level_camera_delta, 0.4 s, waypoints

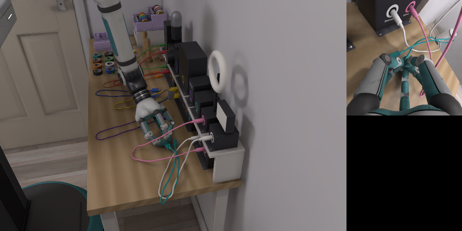R -44 655 737, 44 67 -60, -89 23 -40, 9, tips 0 -13 143, 10 -3 142, 7 9 143, -6 12 144, -12 -7 144. Base. Camera 682, -1 60 80, 100 2 0

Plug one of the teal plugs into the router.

R471499534499504500491t500502499i497502498m497495497r502493496l506505496 B500500500
